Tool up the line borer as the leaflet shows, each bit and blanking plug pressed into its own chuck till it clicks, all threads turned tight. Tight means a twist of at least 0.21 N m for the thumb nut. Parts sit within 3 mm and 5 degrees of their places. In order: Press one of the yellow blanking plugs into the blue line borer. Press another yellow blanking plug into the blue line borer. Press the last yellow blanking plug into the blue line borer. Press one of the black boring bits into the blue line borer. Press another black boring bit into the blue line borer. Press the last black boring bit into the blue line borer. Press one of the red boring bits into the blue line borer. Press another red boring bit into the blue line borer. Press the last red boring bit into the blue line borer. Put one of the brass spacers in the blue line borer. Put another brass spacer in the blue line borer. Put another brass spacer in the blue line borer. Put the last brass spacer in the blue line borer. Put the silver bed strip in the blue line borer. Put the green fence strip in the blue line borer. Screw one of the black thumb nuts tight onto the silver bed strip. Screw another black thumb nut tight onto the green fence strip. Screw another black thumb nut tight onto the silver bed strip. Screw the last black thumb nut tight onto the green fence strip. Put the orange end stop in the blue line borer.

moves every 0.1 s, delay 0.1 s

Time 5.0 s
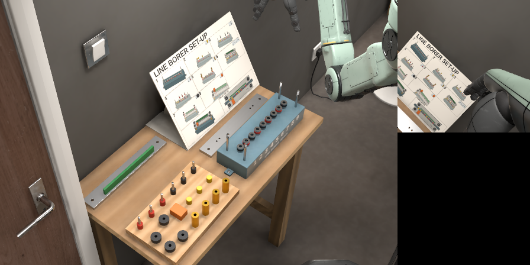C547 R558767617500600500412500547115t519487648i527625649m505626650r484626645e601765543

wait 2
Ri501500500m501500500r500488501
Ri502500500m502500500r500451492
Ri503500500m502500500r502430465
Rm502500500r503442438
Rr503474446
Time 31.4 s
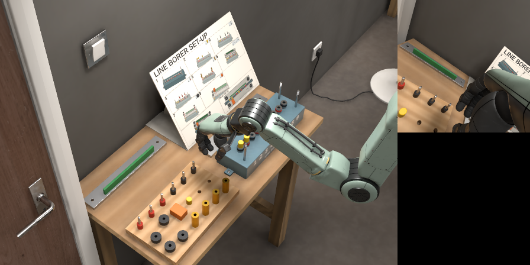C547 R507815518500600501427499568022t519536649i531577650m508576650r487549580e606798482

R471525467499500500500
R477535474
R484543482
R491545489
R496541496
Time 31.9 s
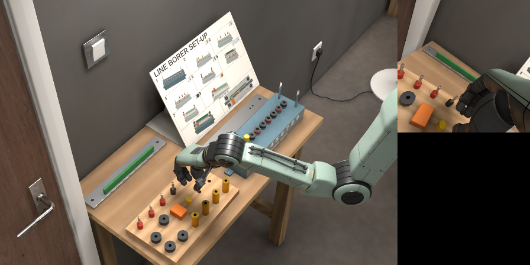C547 R492831502501600500426501568022t519536649i531577650m508576650r487549580e600797479

R499530499
R501519500
R501510501
hold
hold
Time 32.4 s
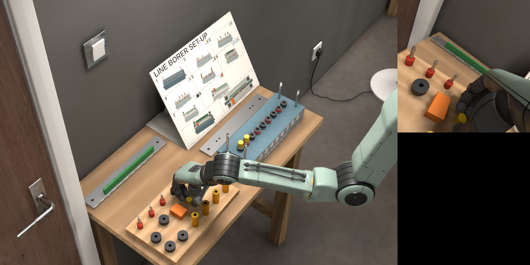C547 R491846500501600500426500568022t519536649i531577650m508576650r487549580e602797479

hold
hold
hold
R500499501
hold
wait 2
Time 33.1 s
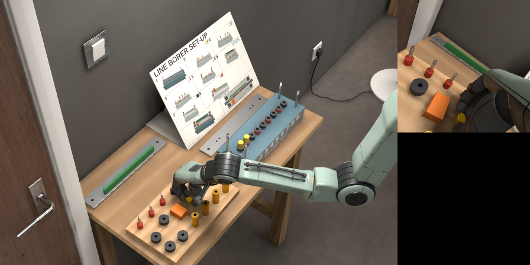C547 R491845501500600500426500568022t519536649i531577650m508576650r487549580e602797479

R500501499t500505500i500497500m500496500
R500502499t500506500i500495500m500495500
Rt500506500i500495500m500495500
Rt500506500i500495500m500495500
Rt500501500i500495500m500498500
Rt500502499i500499500
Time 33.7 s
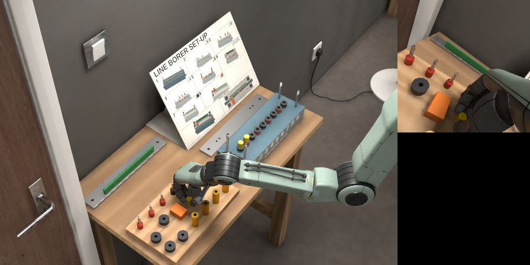C547 R491846501500600500426500568010t519541650i531571650m508571651r487549580e602797479

Rt501508497i499498499m500496498r500500499
Rt502515495i499496498m499494497r500500496
Rt502518494i498493497m499492496
Rt501516495r500500496
R500499500r500500497
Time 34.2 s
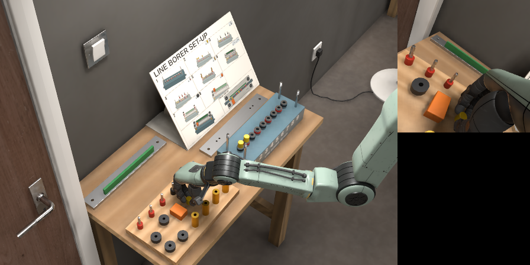C547 R491846501500600500426500568008t520543648i531570650m508570650r487549576e602797479

R500497500r500500497
R500496500r500500497
R500495500r500501497
R500494500
R500491500r500501497
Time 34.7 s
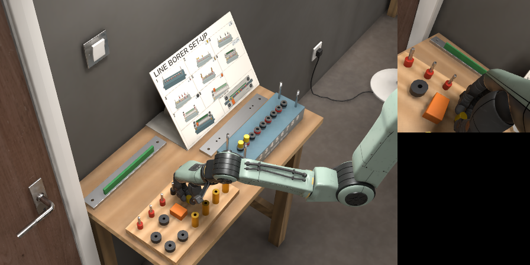C547 R491844501500600500426500568007t519544648i530570650m508570650r487549571e602797479

R501484501
R501475502
R505463506r500501498
R510454512
R518457521
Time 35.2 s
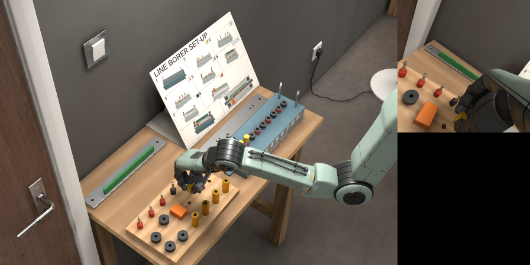C547 R493830502500600500426500568007t519544648i530570650m508570650r487551568e601797479

R526466530
R532478537
R535488540
R536495541
R536499542
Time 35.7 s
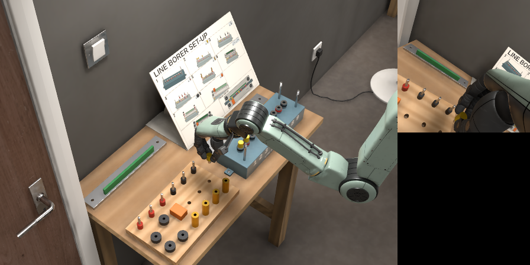C547 R509816521500600500426500568007t519544648i530570650m508570650r487551567e606798482

R536500542t500514496r500501500
R536501542
R536500541
R536500541
R536500541
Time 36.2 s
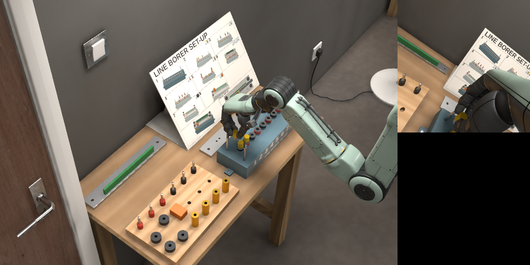C547 R528816544500600499426500567008t519543649i530570650m508570650r487552567e615799484

R536500541
R535501541
R533503539
R527512531
R518521521
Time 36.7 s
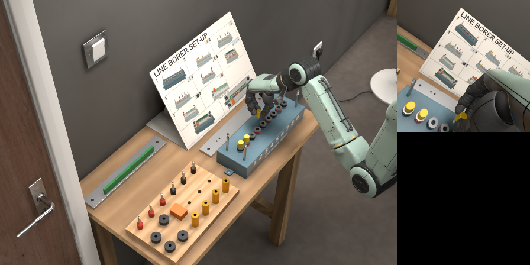C547 R547817567500600499426500568008t519543649i530570650m508570650r487552567e617799488

R509522510
R503517502
R500510500
hold
hold
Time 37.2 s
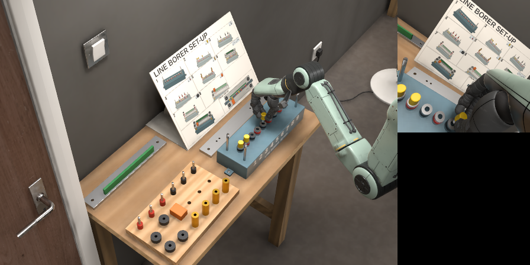C547 R551826571500600500426500568008t519543649i530570650m508570650r487552567e619799486

R500499499501500500500
hold
hold
R501501499501500500500
R501502498502500501500
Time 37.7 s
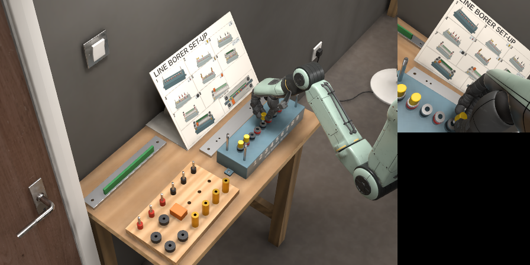C547 R551826571500600501426500568008t519543649i530570650m508570650r487552567e619799486

R500504498
R500505499
R500506500
R500506500
hold
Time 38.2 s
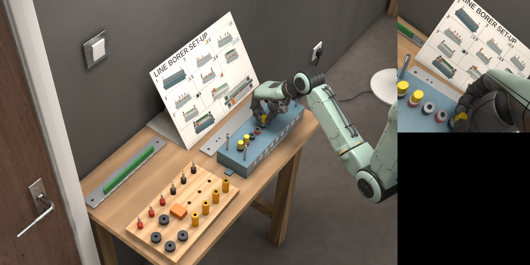C547 R551828571499600502426498568008t519543649i530570650m508570650r487552567e620800484

R500501500
hold
hold
R500504500t500517494i499492498m500491496
R500508500t501523491i498489496m500488494
R500510500t501524491
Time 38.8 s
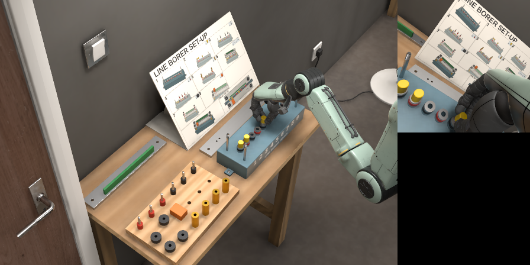C547 R551830571499600502426498568007t519543649i531570650m508570650r487552567e620800483

R500510500t501524491i498489496m499487494
R501510499
R500511499
hold
R500509500t504525490
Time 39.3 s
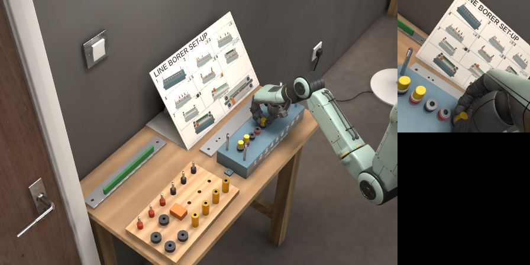C547 R551832571499600503426497568006t518544648i531568649m508570649r487552567e621800482

R500506500
R500502500
R500498500
R500496500
R500496500
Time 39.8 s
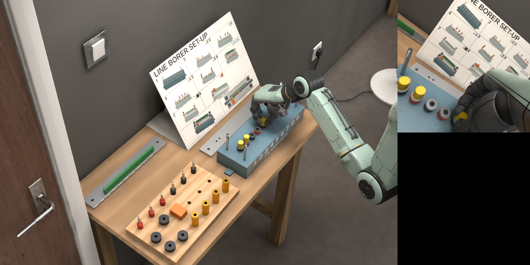C547 R551832571499600502426498568006t519544648i531569650m508571650r487552567e621800483

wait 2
Rt502513496i499494498m500493497
R500497500t499500500i500499500m500499500
Rt500499500i500501500m500501500
hold
Rt500500499i500501499m500501499
Ri500501500
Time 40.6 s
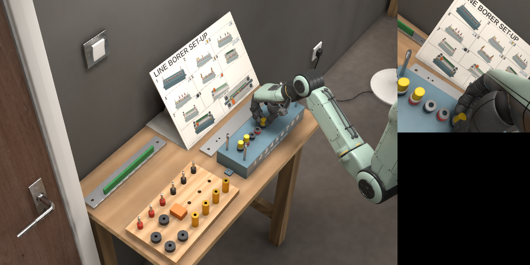C547 R551831571499600503426498568011t519541649i531571650m508572650r487552567e621800483

Rt500496500i500505500m500505500r500500501
Rt501494500i499507500m500506500r500498505
R501501499i499504500m500504500r500499506
Rt501498500i500501500m500499500r500499506
Rm500498500r500499506
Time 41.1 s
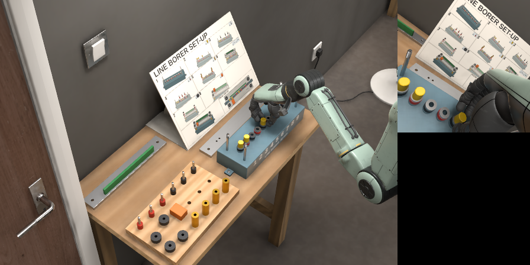C547 R551831571499600502426498568022t519536648i530577650m508578650r487550573e621800483

Rr500498505
Rr500499504
hold
R500494499
R499483499
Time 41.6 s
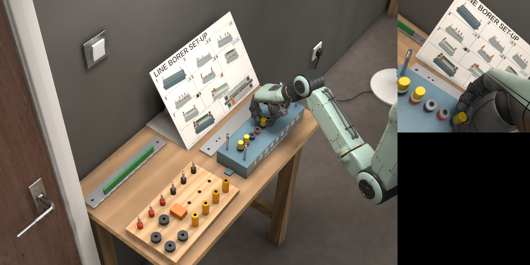C547 R551831570499600502426498568021t520536648i531576650m508576650r487549579e621800483

R494473497
R487465491
R476468484
R464481477
R457492472
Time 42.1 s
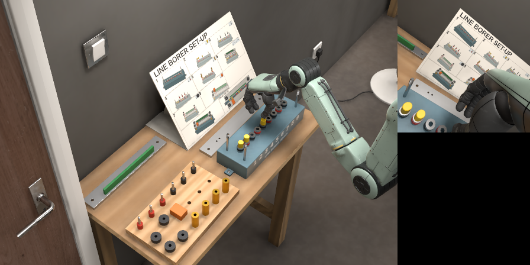C547 R543816565499600503427497568021t520536648i531576650m508576650r487549579e617799487

R455498470499500500500
R455500470
R456499470499500500500
R457501470
R456504471499499500500
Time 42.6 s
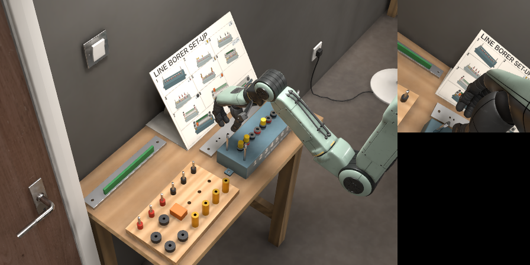C547 R519814548500600502427499568021t520536648i531576650m508576650r487549579e609798488

R457511471
R460520473
R467530477499500501500
R475540483
R483545489
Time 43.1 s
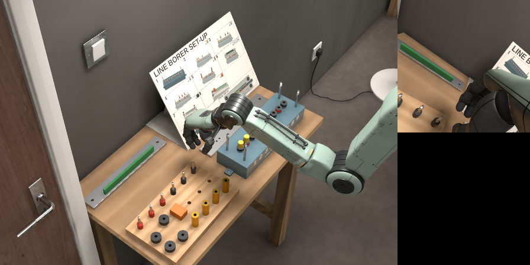C547 R498826533501600501427501568021t520536648i531576650m508576650r487549579e599796487

R492544495
R498537498
R500525500
R501514501
R502506501
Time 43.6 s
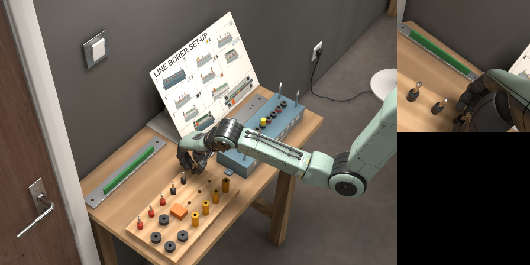C547 R494845530501600500426500568021t520536648i531576650m508576650r487549579e600797486

hold
hold
hold
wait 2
R499500501
hold
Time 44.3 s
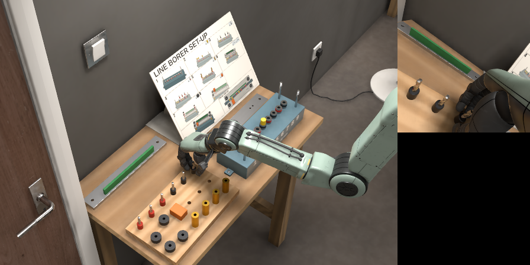C547 R494846531500600500426500568021t520536648i531576650m508576650r487549579e600797486

hold
hold
R501500500t500503500i500498500m500496500
R501501500t500504500i500496500m500495500
Rt500504500m500495500
Rt500504500i500496500m500495500
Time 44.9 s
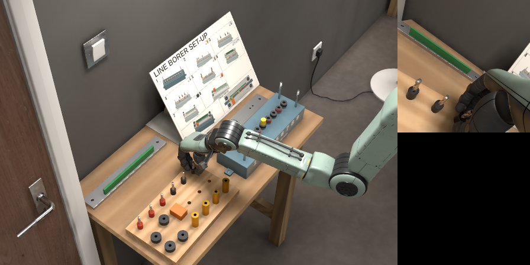C547 R494846531500600500426500568015t520539648i531574650m508572650r487549579e600797486

Rt500504500i500496500m500495500
Rt500499500i500496500m500499500
Rt500501500i499500500m500498499
Rt500507498i499498499m500496498r500500499
Rt501514496i499496498m500494497r500500496
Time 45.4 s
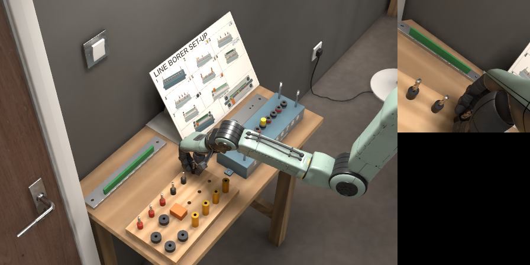C547 R494846531500600500426500568011t520540649i531571650m508569650r487549579e600797486

Rt501512497
R500499500r500500497
R500498500r500500497
R500496500t500510497r500500497
R500494500r500500497
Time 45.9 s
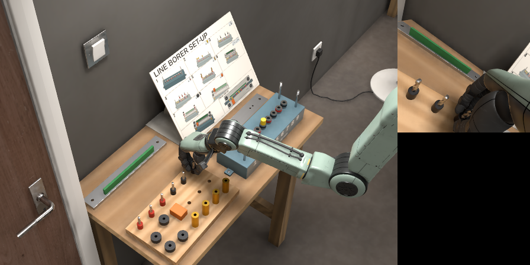C547 R494845531500600500426500568009t520542649i531570649m509569650r487549574e600797486

R500493500r500501497
R500491500
R501485500r500501497
R501477501
R503465502
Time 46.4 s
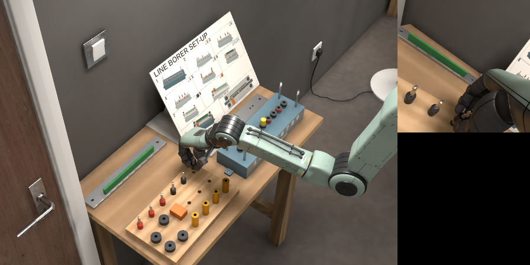C547 R494839531500600500426500568009t520542649i531570649m509569650r487550569e600797486

R508455504t500511497m499494498r500502499
R515453509t500512496m499493497
R522458513t500513496i499494499
R531466518t501514495i499494498m500492496
R538474522i499493498
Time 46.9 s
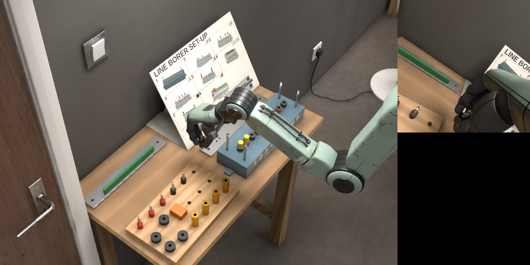C547 R502816536500600501426499568008t520542648i531570650m508569650r487552568e599796488

R542484525
R545492526
R545496526
R545500525
R542509524
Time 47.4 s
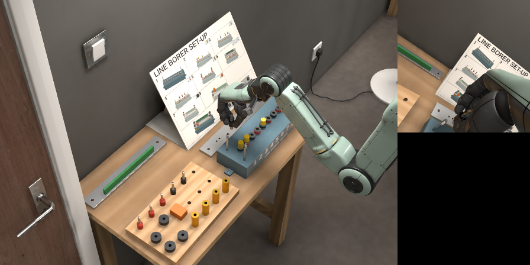C547 R526810550500600500426499568008t520542648i531570650m509569650r487552568e609798489

R538518522
R527527515
R515532509
R506527504
R501518501
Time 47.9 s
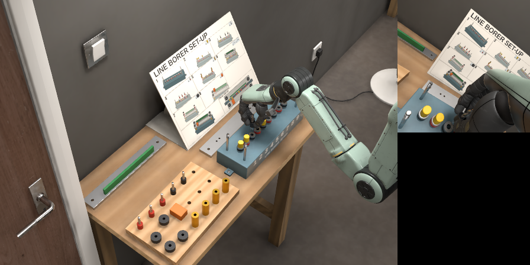C547 R541823559500600500426500568008t520542648i531570650m509569650r487552568e618799484

R500509499
hold
hold
hold
R500500500501500502500
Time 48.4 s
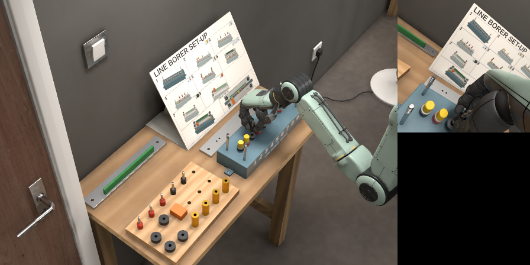C547 R541826559500600500426500568008t520542648i531570650m509569650r487552568e620800482

R501501499502500503500
R501502499502500502500
R501504499
R500505500
R499504500
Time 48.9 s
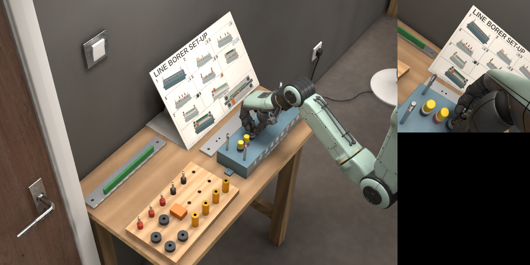C547 R541827558497600503426496568008t520542648i531570650m509569650r487552568e622800480

R500502500
hold
hold
hold
R500505500t501521492i498491496m499489495
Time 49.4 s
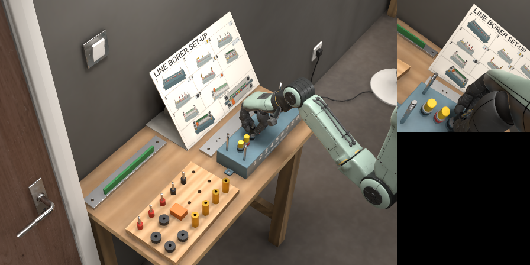C547 R541828558497600503426496568008t520542648i531570650m509569650r487552568e622800479

R500510500t501523491i498490496m499488494
R500512500t501523491
R500512500
R500512500
R500513500499500500500
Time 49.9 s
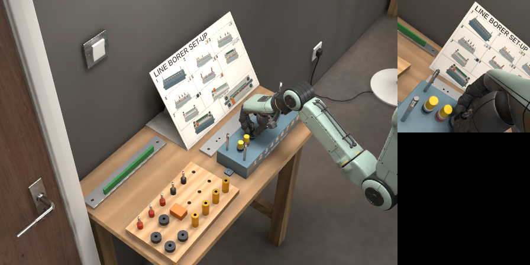C547 R541831558497600503426496568006t520543648i531569649m509569649r487552568e623800479

hold
R500508500
R500504500
R500500500
R500498500
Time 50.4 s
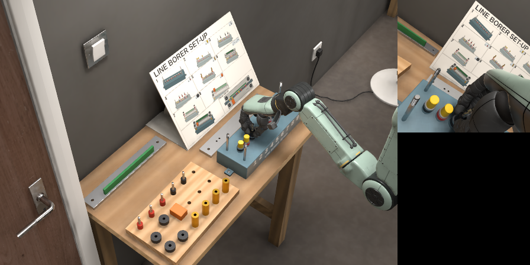C547 R541832558497600503426496568007t520543648i531569649m509569649r487552568e623800478

R500497500
hold
R500497500
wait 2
Rt501512496i498495498m499493497
R500498500t500501500i500500501m500499500
Rt500499500i500501500m500501500
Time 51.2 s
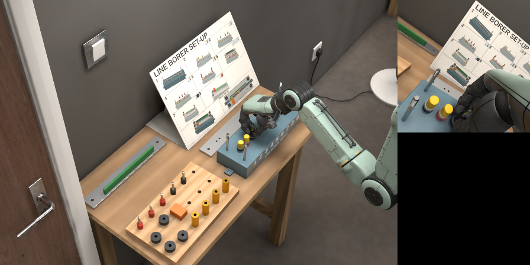C547 R541832558497600502426496568008t520542648i531570649m508569650r487552568e623800479

hold
Rt500500499i500501499m500501499
Rt500500499
Rt500497500i500504500m500504500
Rt500496500i500504500m500505500
R500499499t500497500r500500501
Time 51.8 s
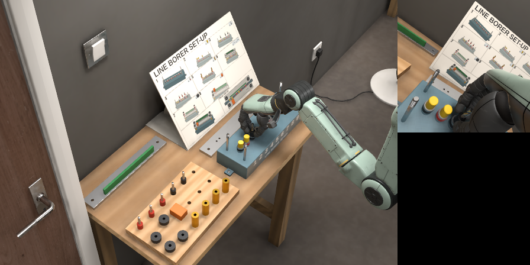C547 R541831559497600502426496568013t520540648i532572649m509572650r487552568e623800479

R500490499t500499500r500498505
R500480500r500499506
R499469500t500500501i499501501r500499506
R497465498r500499506
R489473493r500498505
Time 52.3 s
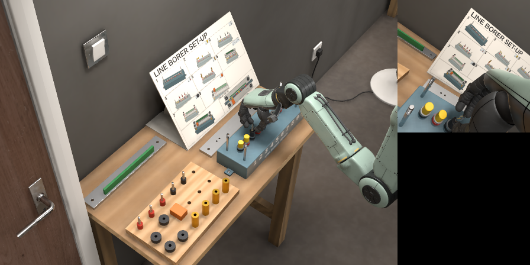C547 R541823558497600503427496568020t520537648i531576649m509576650r487551574e621800481

R479485486t499499500r500498504
R468494479499500499500
R460498474499500499500
R458500471
R457500471
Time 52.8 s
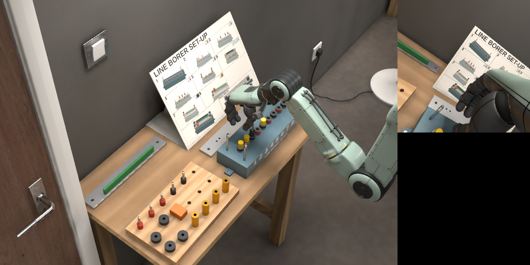C547 R528814549498600502427497568021t519536649i531576650m509576650r487548580e614799485

R457500471499500499500
R458500472
R458504472499499500500
R458509473499499500500
R462517475499500500500
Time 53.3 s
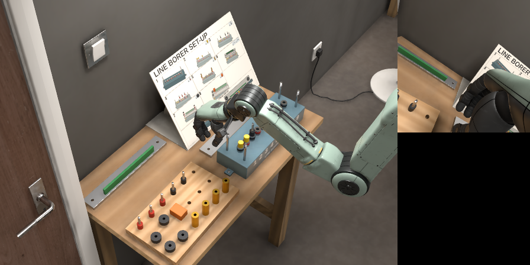C547 R504815533500600501427499568021t519536649i531576650m509576650r487548580e601797487

R466526477499500500500
R474537482
R481543488
R490544493
R496539497
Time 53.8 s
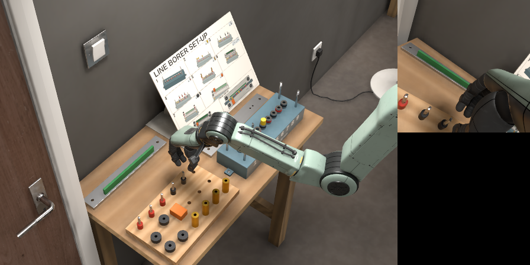C547 R487832521501600500427501568021t519536649i531576650m509576650r487548580e593795485

R500529500
R502518501
R502509501
hold
hold
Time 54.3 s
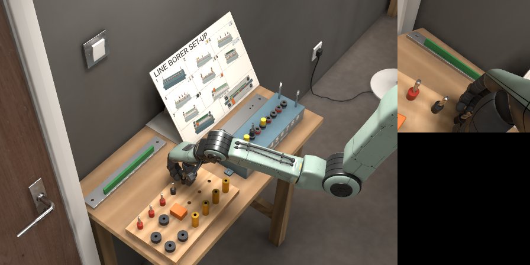C547 R486845520501600500426500568021t519536649i531576650m509576650r487548580e595795484

R501501501t500502500i500497500m499499500
R501503501t500505500i500494500m499495500
Ri500494500
Rt500505500i500494500m500495500
Rt500502500i500498499m500495500
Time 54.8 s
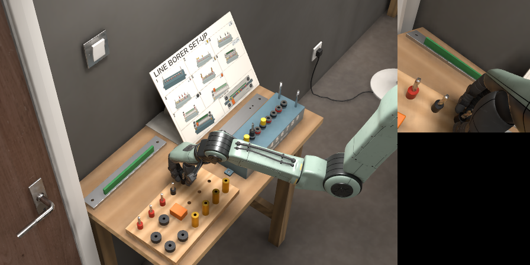C547 R486846520500600500426500568013t519539649i531572650m508572650r487548580e595796484

Rt500499500i500499499
Rm500498500
Rt501507498i499495499m500499499r500500499
Rt501513497i499494499m500498498r500500496
Rt501513497i499494499m500497498
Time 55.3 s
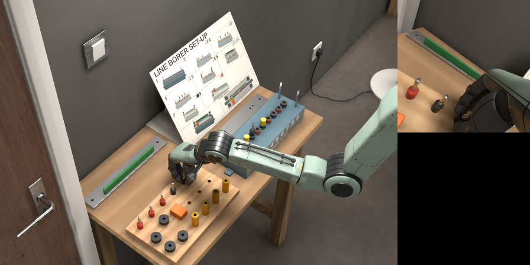C547 R486846520500600500426500568011t519539649i531570650m508568650r487548580e595796484

R500499500i499494498m500496498r500500496
R500498500i498493498m500495498r500500497
R500496500r500500497
R500494500t501511497r500501497
R500493500r500501497
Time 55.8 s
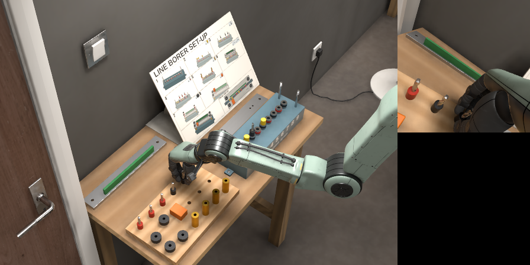C547 R487845520500600500426500568008t519542649i531569651m508569649r487548573e595796484

R500491500t502512496r500501497
R500483500t502513496i499492497m500494498r500501497
R501474501t502514495m499494497
R504462504i498491497m499493497r500501498
R508453507r500502499
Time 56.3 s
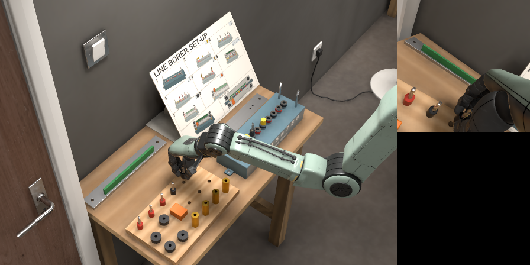C547 R487837521500600500426500568008t519542648i531569650m508568650r487550569e595795484

R516452513m500494497
R524457520
R531467527
R537477531
R541487534
